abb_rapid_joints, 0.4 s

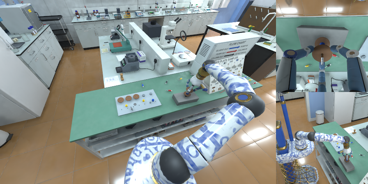R joints 70 60 65 72 -50 71 -80, 545 -341 137, 16 2 -99, 33 94 7, 52, tips 0 -33 146, 30 17 146, -29 17 146. Torso joints 508. Base. Camera 19 143 731, 67 -7 -74, -10 -99 0
MoveAbsJ [70.2,59.8,65.4,72.1,-50.4,70.6,-79.5], vmax, fine, tool0;
g_MoveTo 51.9;
Set_thumb [0.0,-33.5,146.4];
Set_index [29.9,17.1,146.2];
Set_middle [-29.3,16.9,146.1];
Set_torso [508.0];
Set_base [0.0,0.0,0.0];

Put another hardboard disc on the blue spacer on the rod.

MoveAbsJ [70.3,62.5,64.7,73.7,-53.0,67.8,-78.2], vmax, fine, tool0;
g_MoveTo 36.8;
Set_thumb [0.0,-26.6,144.4];
Set_index [20.2,10.8,143.2];
Set_middle [-19.8,11.7,143.0];
Set_base [0.0,0.2,0.0];
